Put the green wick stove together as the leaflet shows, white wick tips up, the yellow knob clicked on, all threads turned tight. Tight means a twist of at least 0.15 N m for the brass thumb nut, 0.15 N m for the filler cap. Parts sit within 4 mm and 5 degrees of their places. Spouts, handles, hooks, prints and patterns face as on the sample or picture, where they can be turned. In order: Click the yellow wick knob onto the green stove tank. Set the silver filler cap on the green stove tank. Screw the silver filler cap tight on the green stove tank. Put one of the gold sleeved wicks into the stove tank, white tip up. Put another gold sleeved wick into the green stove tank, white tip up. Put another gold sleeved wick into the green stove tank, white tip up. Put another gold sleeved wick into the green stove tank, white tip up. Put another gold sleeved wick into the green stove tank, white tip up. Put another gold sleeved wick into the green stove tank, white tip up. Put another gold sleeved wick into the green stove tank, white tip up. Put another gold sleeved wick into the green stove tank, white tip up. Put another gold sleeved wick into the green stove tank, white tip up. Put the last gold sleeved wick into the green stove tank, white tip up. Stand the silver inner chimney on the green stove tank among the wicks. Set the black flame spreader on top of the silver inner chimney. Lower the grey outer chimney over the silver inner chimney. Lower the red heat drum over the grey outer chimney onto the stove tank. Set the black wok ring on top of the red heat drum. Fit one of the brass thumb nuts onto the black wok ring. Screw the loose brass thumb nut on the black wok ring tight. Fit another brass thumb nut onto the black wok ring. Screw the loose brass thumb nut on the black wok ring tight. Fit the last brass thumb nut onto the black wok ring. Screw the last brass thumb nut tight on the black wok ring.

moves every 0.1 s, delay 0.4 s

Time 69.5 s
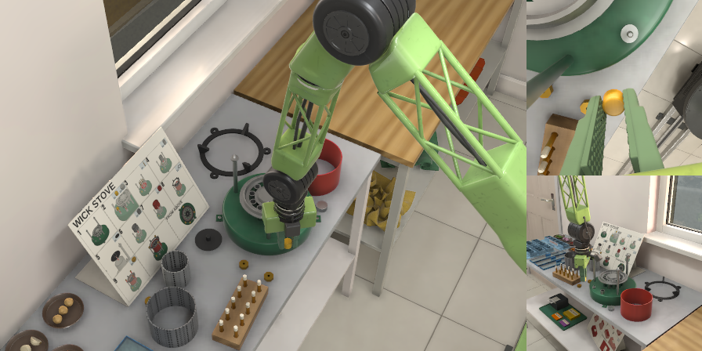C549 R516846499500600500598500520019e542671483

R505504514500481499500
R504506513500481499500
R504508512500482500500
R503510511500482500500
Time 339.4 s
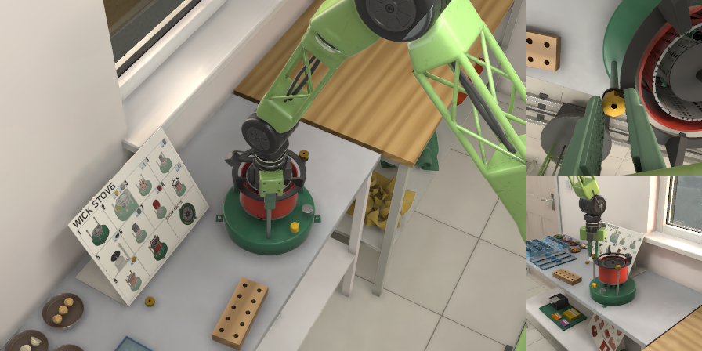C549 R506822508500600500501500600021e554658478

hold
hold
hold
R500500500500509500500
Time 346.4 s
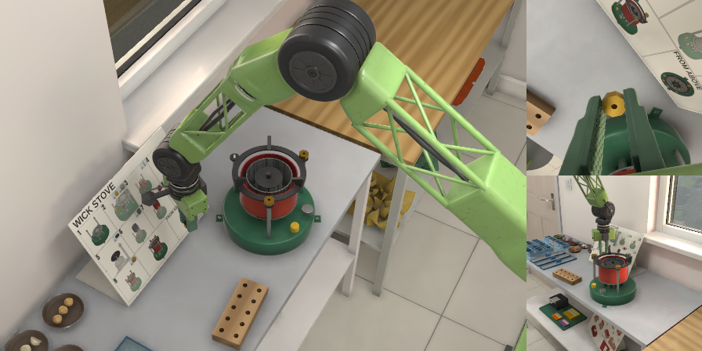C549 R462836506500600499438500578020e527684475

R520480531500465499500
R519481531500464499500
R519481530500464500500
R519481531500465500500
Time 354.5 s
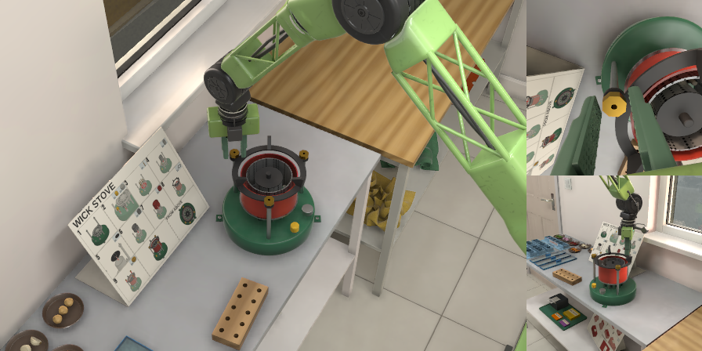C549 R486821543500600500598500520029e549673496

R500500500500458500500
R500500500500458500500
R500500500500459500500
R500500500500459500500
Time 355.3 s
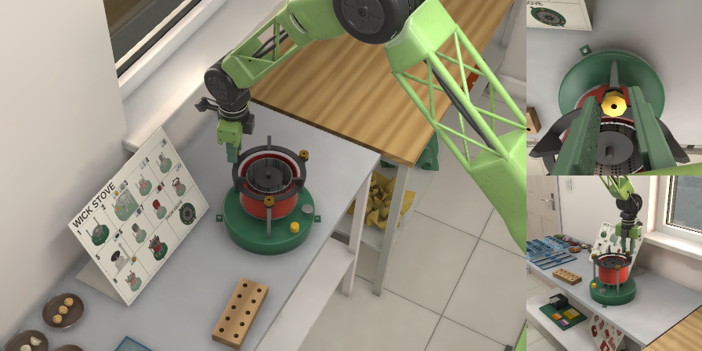C549 R486821543500600500513500599029e549673496

R500500500500458500500
R500500501500458500500
R500500501500458500500
R500500500500458500500
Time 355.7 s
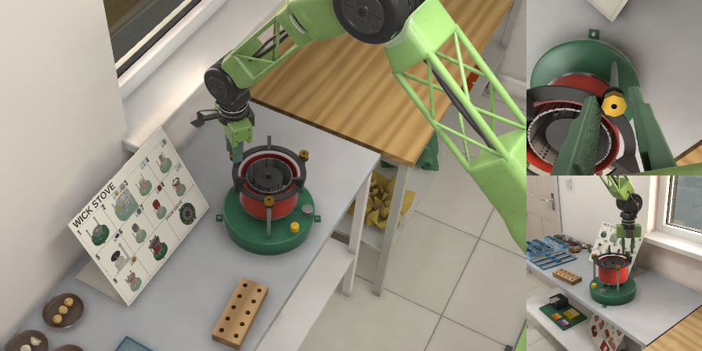C549 R486821543500600500453500588029e549673496

R500500499501458500500
R500500500501458500500
R500500500500459500500
R500500500500459500500
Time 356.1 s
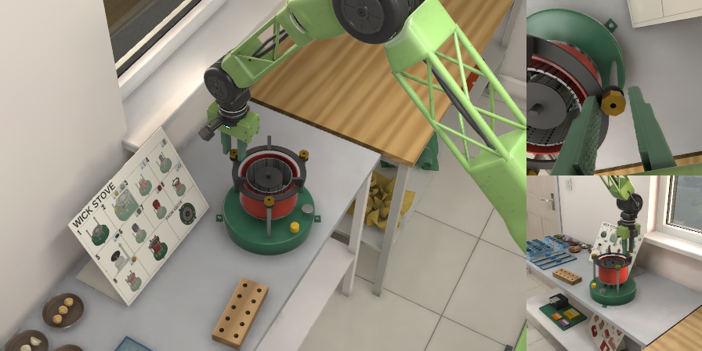C549 R486821543500600500410500545029e549673496

R500500500500458500500
R500500500500461500480
R500501500500475500500
R500500500500489500500
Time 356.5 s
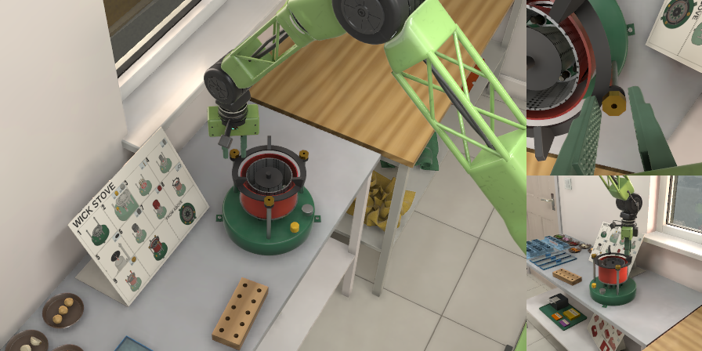C549 R486821543500600500401500485029e549673496

hold
R500500500500499500500
hold
hold
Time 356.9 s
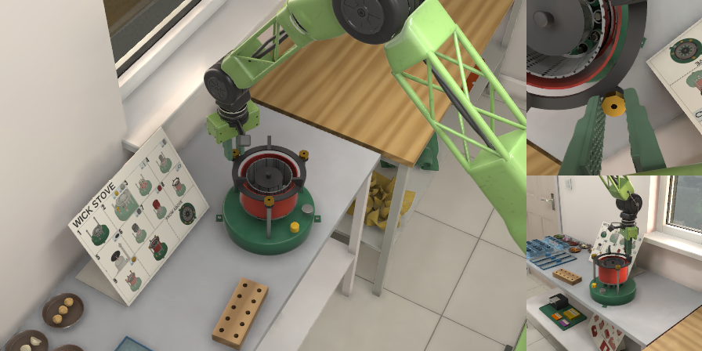C549 R485821543500600500418500443021e549673496

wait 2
R500499500500517500500
R500499500500534500500
R500499500500541500500
R500499500500541500500
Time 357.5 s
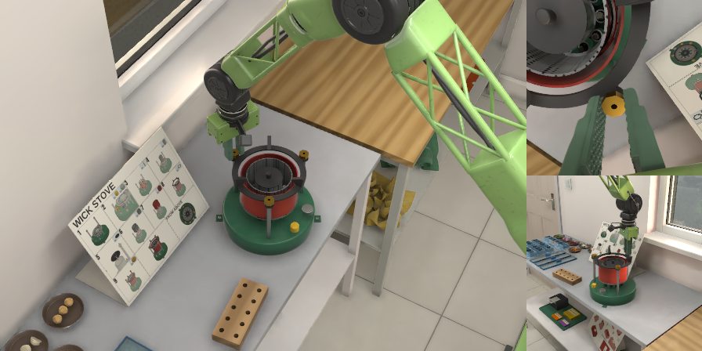C549 R485821543500600500419500441020e549673496

R500499500500541500500
R500500500500541500500
R500500500500541500500
R500499500500540500500
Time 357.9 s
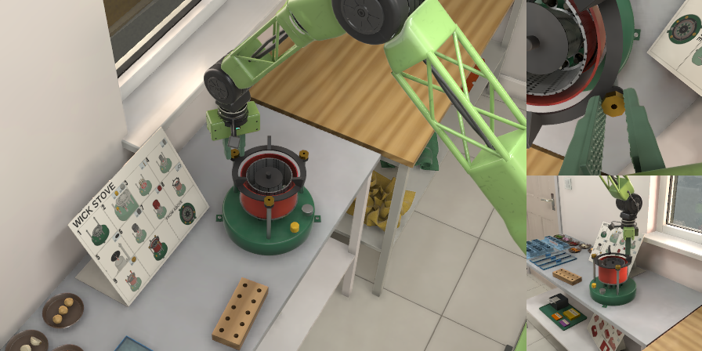C549 R485821543500600500403500477020e549673496

R500499500500540500500
R500500500500541500500
R499500500500541500500
R499500500500541500500
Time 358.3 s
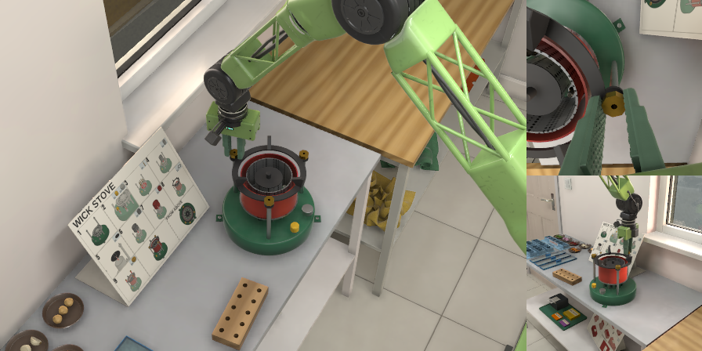C549 R486821543500600500407500536020e548673496

R499499500500541501500
R499500500500541500500
R499500500500541500500
R499500501500541500500
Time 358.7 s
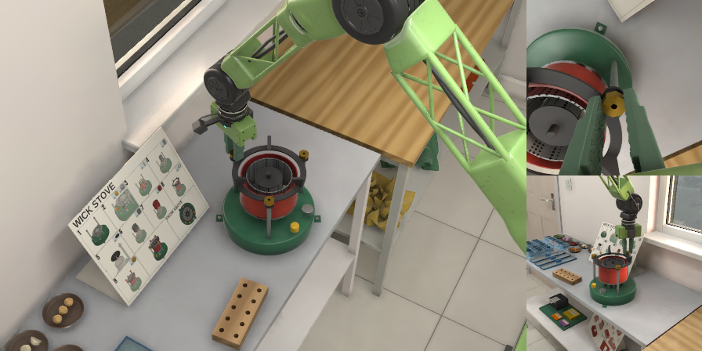C549 R486821543500600500443500582020e548673496

R499500501500541500500
R499499501500541500500
R499499501500541500500
R499499501501541500500
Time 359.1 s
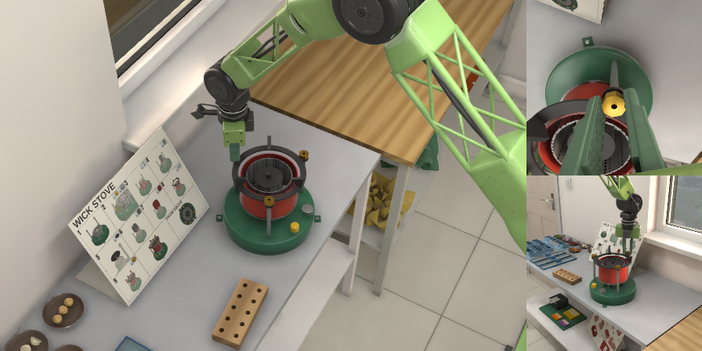C549 R486821543500600500500500600020e548673496

R499499501501541500500
R499500501500541500500
R499500501500541500500
R499499501501541500500
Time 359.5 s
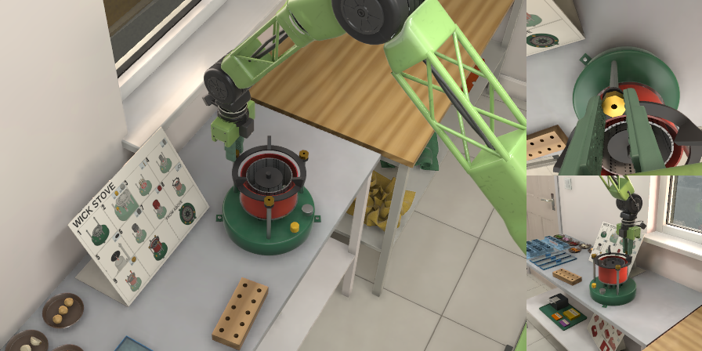C549 R486821543500600500557500582020e548673496

R500500501501541500500
R500500501500541500500
R500500501500541500500
R500500501500541500500
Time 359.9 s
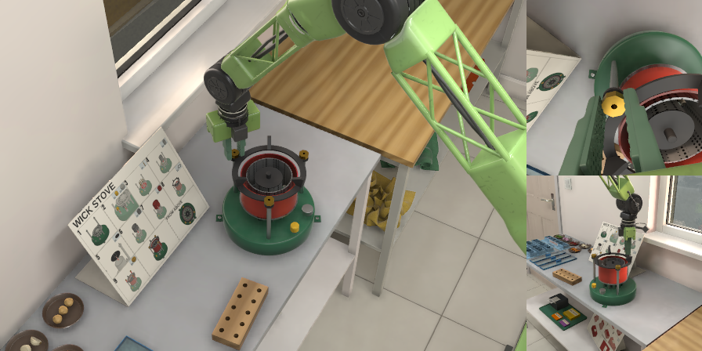C549 R486821543500600500594500535020e548673496

R500499501500541500500
R500499501500540500500
R500499501500540500500
R500499501500541500500
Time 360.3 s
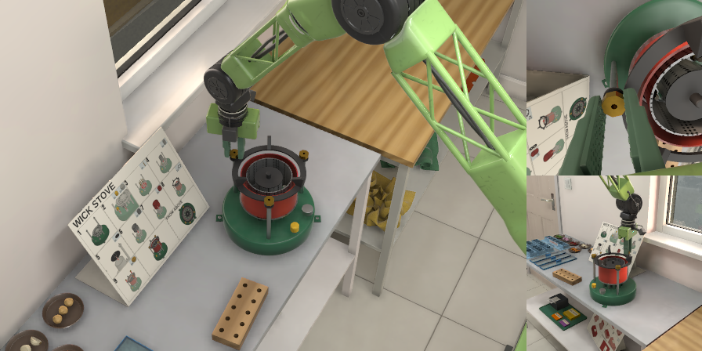C549 R485821543500600500597500475020e548673496

R500500501500541500500
R500500501500541500500
R500499501500541500500
R500499501500541500500
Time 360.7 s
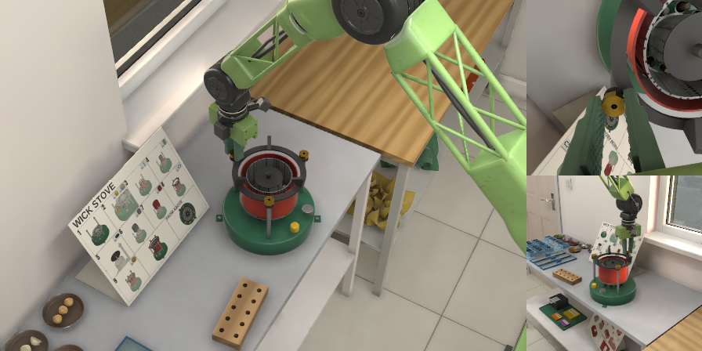C549 R485821543500600500566500425020e548673496

R500500501500541500500
R500500501500534500500
R500500501500522500510
R500499500500511500509
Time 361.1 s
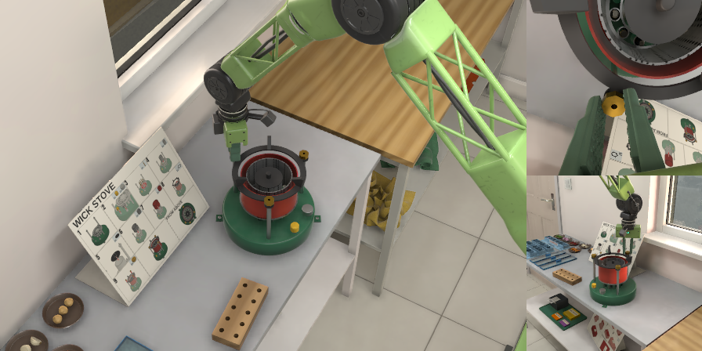C549 R485821543500600500512500401020e548673496

hold
R500500500
hold
R500501500500490500500
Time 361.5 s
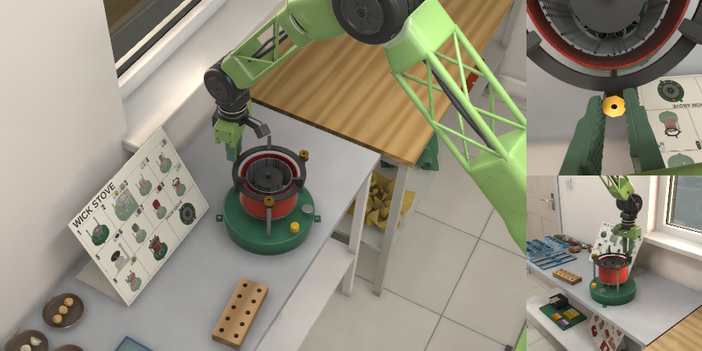C549 R485821543500600500463500407024e549673496

R501500500500473500500
R500500500500462500500
R500500500500459500500
R500500500500459500500
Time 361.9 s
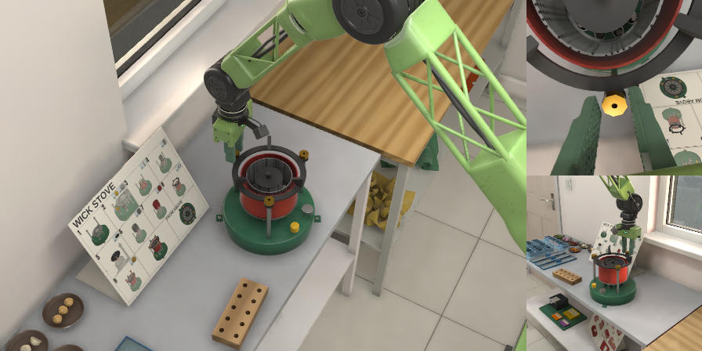C549 R485821543500600500461500408029e549673496

R500500500500460500500
R500500500500460500500
R500500500500459500500
R500500500500459500500
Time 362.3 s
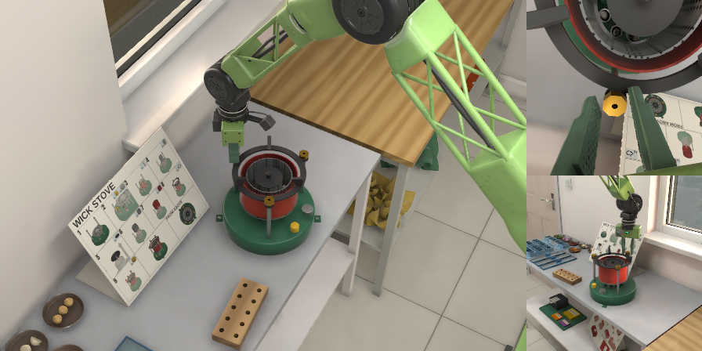C549 R485821543500600500508500400029e548673496

R500500500500459500500
R500500500500459500500
R500500500500459500500
R500500500500460500500
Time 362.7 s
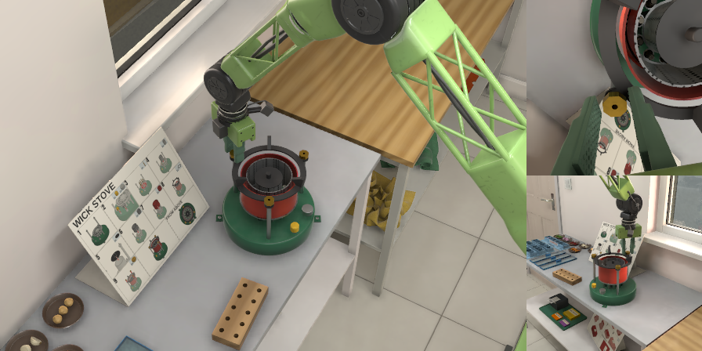C549 R485821543500600500563500422029e548673496

R500500500500460500500
R500500500500459500500
R500500500500459500500
R500500500500459500500
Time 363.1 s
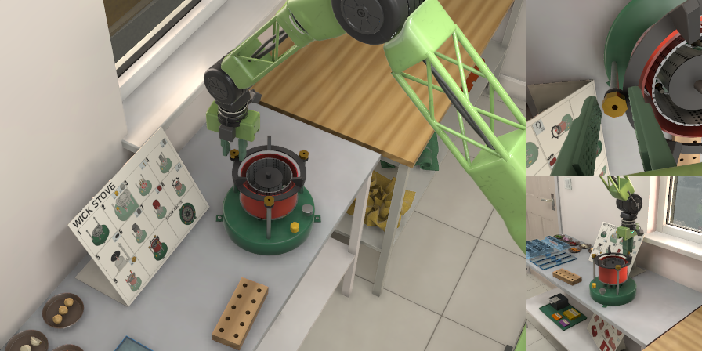C549 R485821543500600500596500472029e548673496

R500500500500459500500
R500500500500459500500
R500500500500459500500
R500500500500460500500
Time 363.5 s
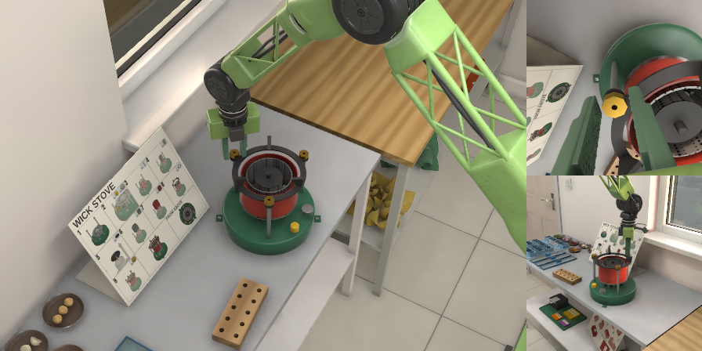C549 R485821543500600500595500531029e548673496

R500500500500460500500
R500500500500459500500
R500500500500459500500
R500500500500459500500
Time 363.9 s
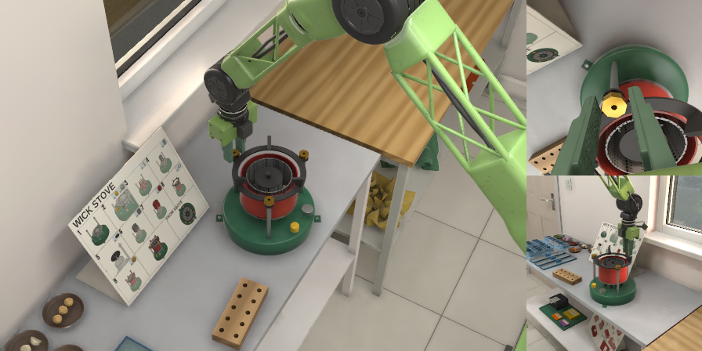C549 R485821543500600500560500580029e549673496

R500500500500459500500
R500500500500459500500
R500500500500459500500
R500500500500460500500
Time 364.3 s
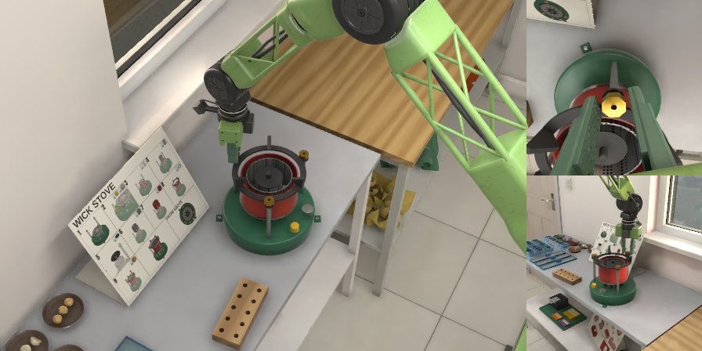C549 R485821543500600500504500600029e548673496

R500500500500460500500
R500500500500459500500
R500500500500459500500
R500500500500459500500
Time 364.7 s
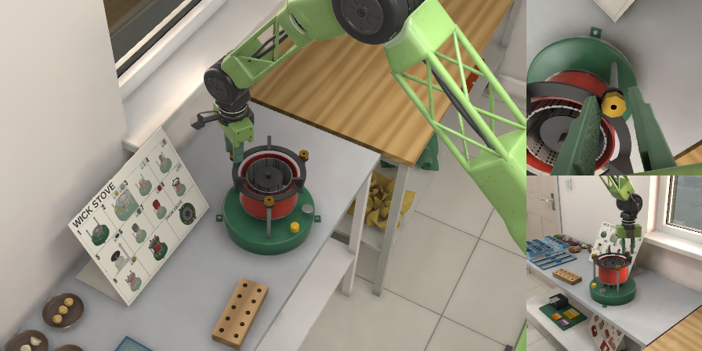C549 R485821543500600500447500585029e548674496

R500500500500459500500
R500499500500459500500
R500499500500461500500
R500500500500475500500
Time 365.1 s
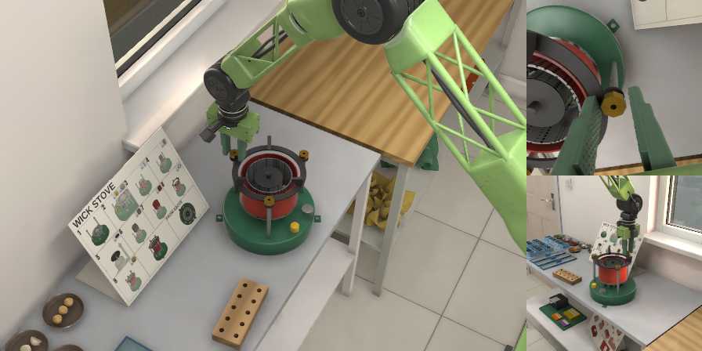C549 R485821543500600500408500540029e548674496

R500501500500490500500
hold
hold
R500500500500484500500
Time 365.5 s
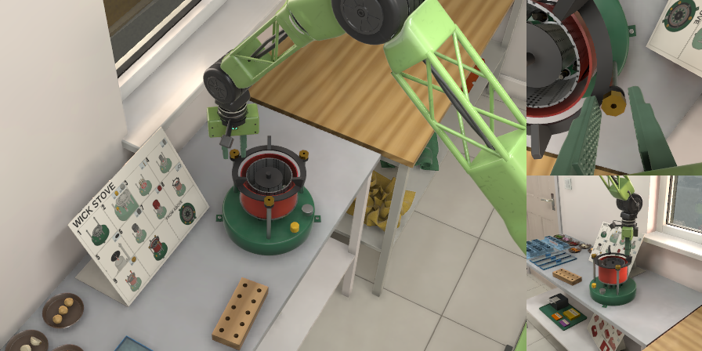C549 R485821543500600500402500481029e548673496

R500500500500469500480
R500500500500473500500
R500500500500486501500
hold
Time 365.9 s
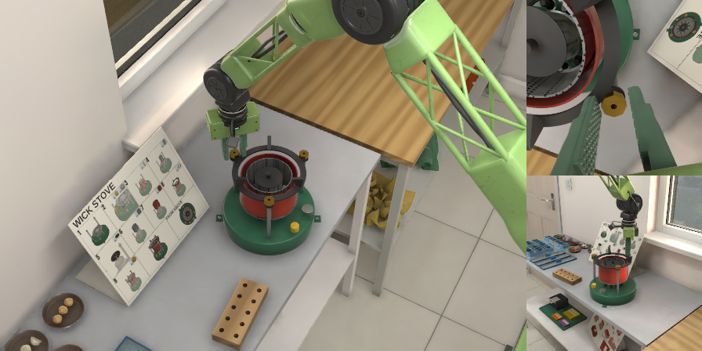C549 R485821543500600500404500472029e548674496

hold
hold
hold
R500499500500517500500
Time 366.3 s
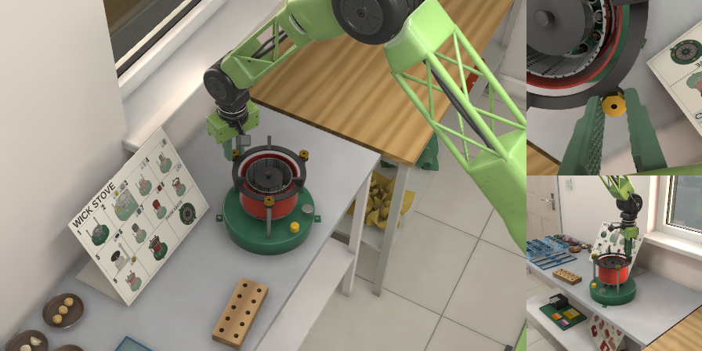C549 R485821543500600500419500442022e548673496

R500499500500534500500
R500499500500541500500
R500499500500541500500
R500499500500541500500
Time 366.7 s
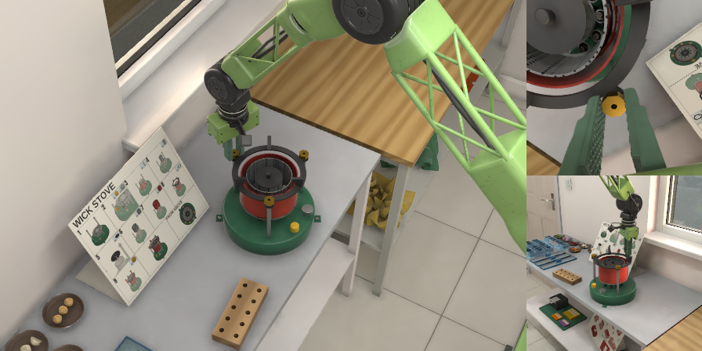C549 R485822543500600500418500443021e549673496

R500499500500541500500
R500499500500541500500
R500499500500541500500
R500499500500541500500
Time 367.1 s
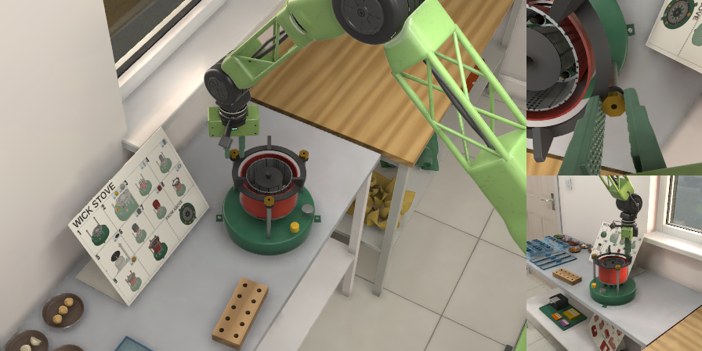C549 R485822543500600500400500499021e549673496

R500499500500541500500
R499499500500541500500
R499499500500541500500
R499499500500541500500
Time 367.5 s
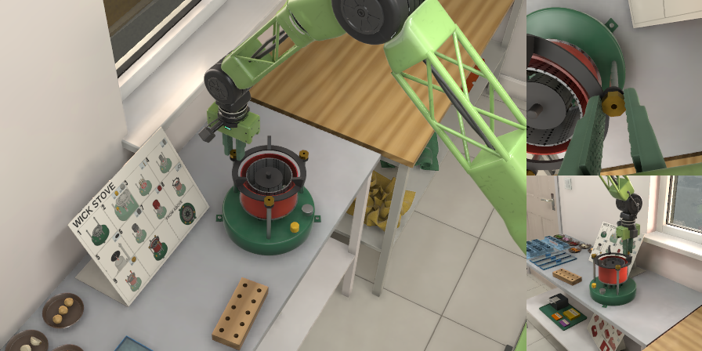C549 R486822543500600500417500556021e549673496

R499499500500541500500
R499499500500541500500
R499499501500541500500
R499499501500541501500
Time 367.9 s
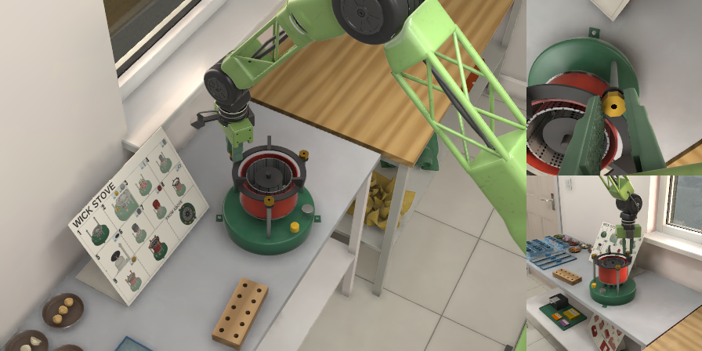C549 R486822543500600500464500593021e548673496

R499499501500541501500
R499499501500541500500
R499499501500541500500
R499499501500541500500
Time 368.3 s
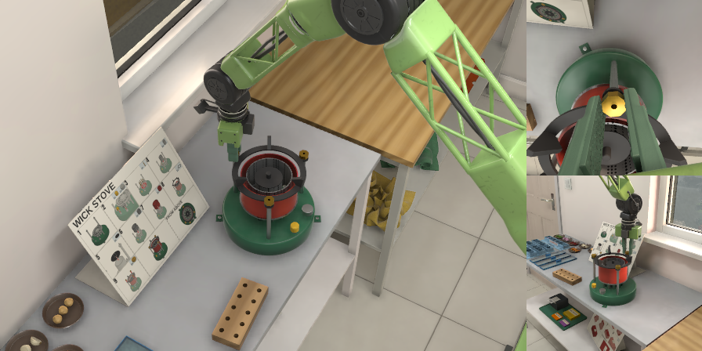C549 R486822543500600500524500597021e548674496

R499499501500541501500
R499499501501541501500
R500499501501541500500
R500499501500541500500
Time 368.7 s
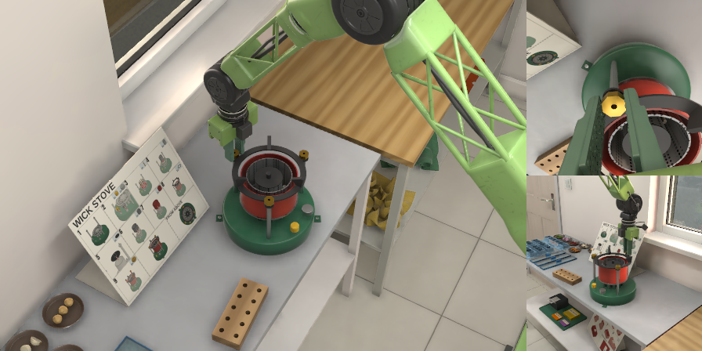C549 R486822543500600500575500566021e548674496

R500499501500542500500
R500499501500542500500
R500499501500541500500
R500499501500541500500
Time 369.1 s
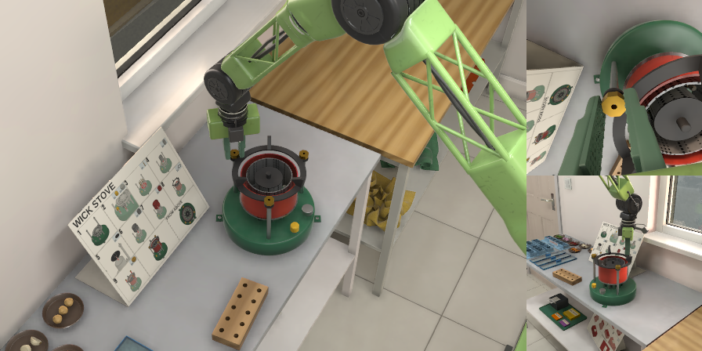C549 R486822543500600500599500512021e548673496

R500499501500541500500
R500499501500541500500
R500499501500541500500
R500499501500541500500
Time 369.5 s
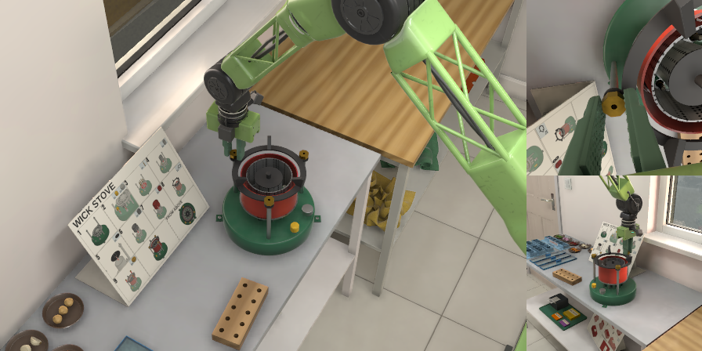C549 R485822543500600500588500453021e548673496

R500499501500541500500
R500499501500540500500
R500499501500531500500
R500499501500520500510
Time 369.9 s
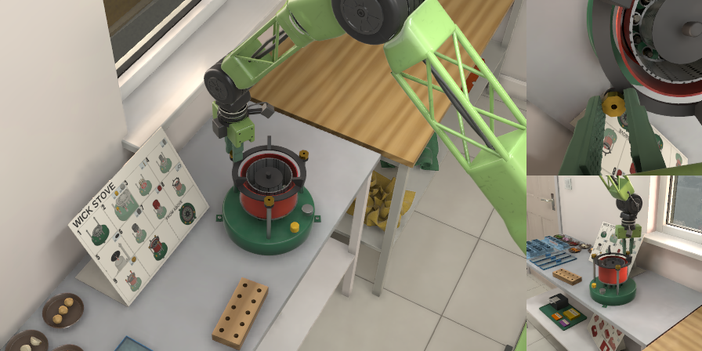C549 R485822543500600500545500411021e548674496

R500499501500510500508
hold
hold
R500501499500499500500
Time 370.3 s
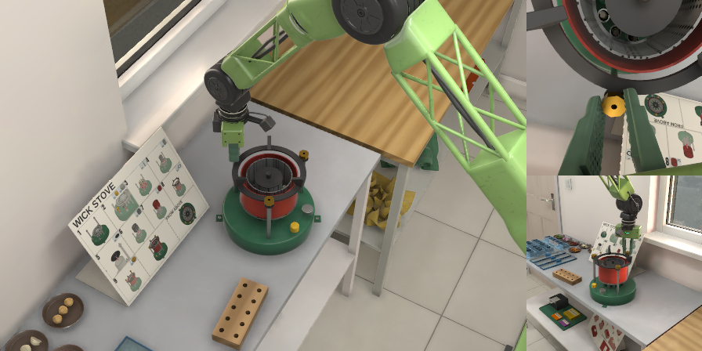C549 R485822543500600500496500400021e548673496

R500500499500486500500
R500500500500470500500
R500500501500461500500
R500500500500459500500
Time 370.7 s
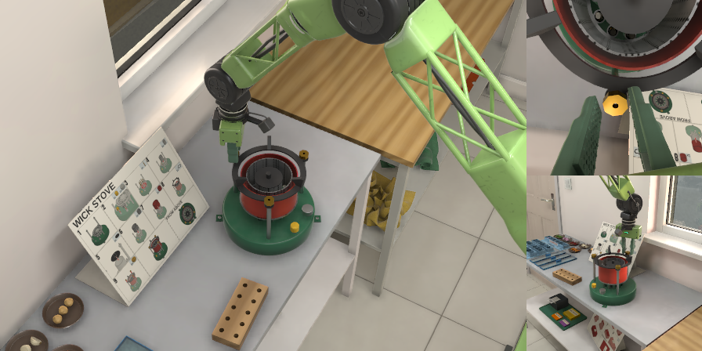C549 R485821543500600500491500400029e549673496

R500500500500459500500
R500500500500459500500
R500500500500459500500
R500500500500460500500
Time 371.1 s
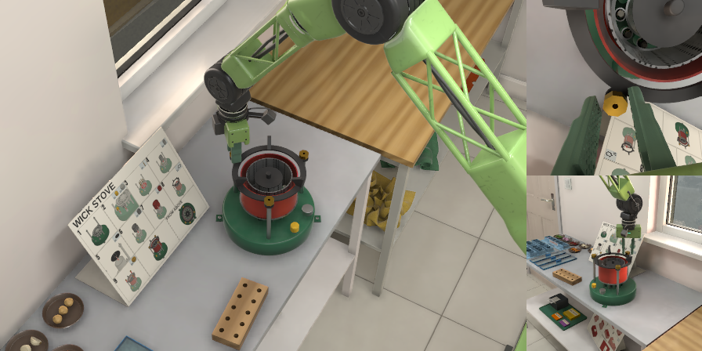C549 R485822543500600500534500406029e549673496

R500500500500460500500
R500500500500459500500
R501500500500459500500
R501500500500459500500
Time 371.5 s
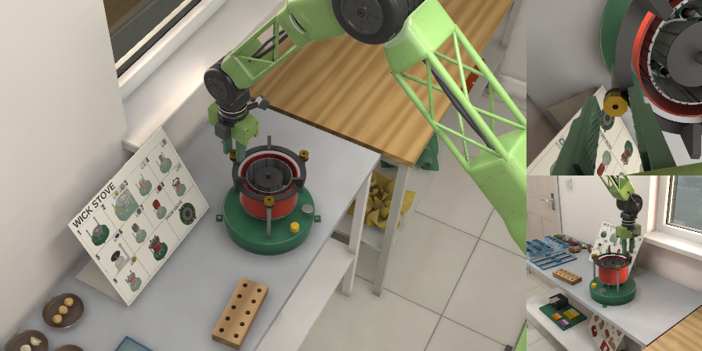C549 R485821543500600500581500442029e548674496

R500500500500459500500
R500500500500459500500
R500500500500459500500
R500500500500459500500
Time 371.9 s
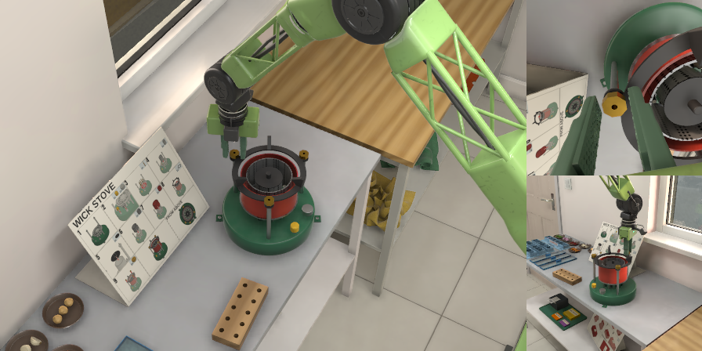C549 R486822543500600500600500498029e549673496

R500500500500459500500
R500500500500459500500
R500500500500460500500
R500500500500460500500
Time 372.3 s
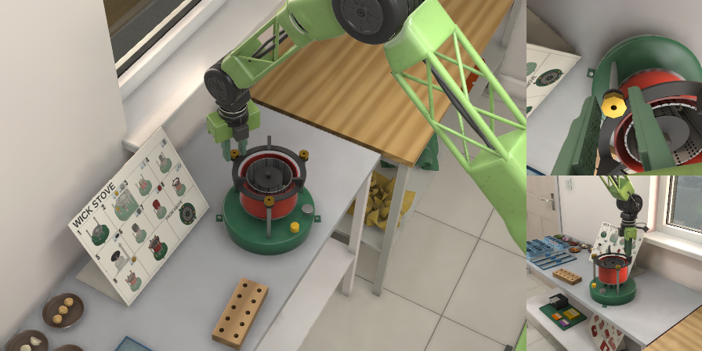C549 R486822543500600500583500556029e548674496

R500500500500459500500
R500500500500459500500
R500500500500459500500
R500500500500459500500
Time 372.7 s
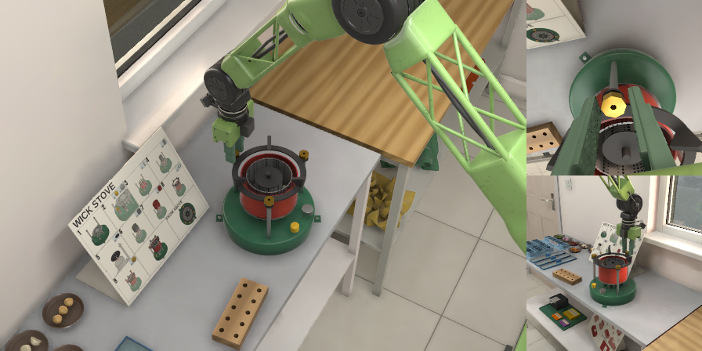C549 R486821543500600500537500593029e548674496

R500500500500459500500
R500499500500459500500
R500500500500459500500
R500501500500459500500
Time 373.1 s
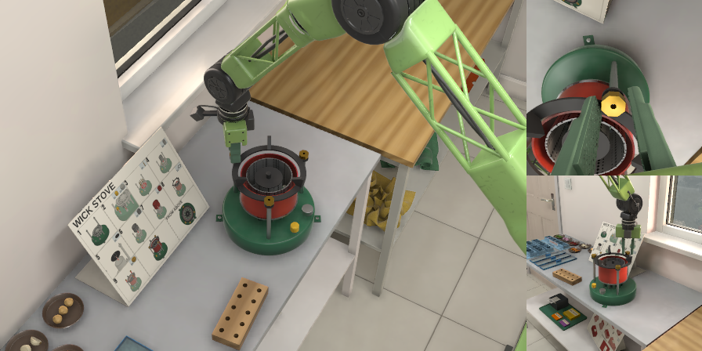C549 R486822543500600500478500597029e548674496

R500500500500460500500
R500500500500460500500
R500500500500459500500
R500500500500459500500
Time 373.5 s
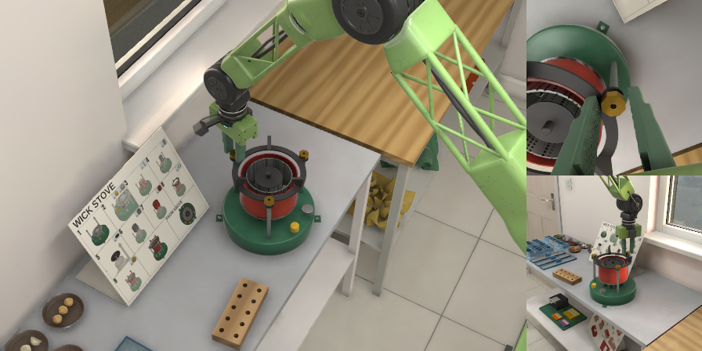C549 R486822543500600500426500567029e548674496

R500500500500459500500
R500500500500459500500
R500500500500459500500
R500500500500463500481
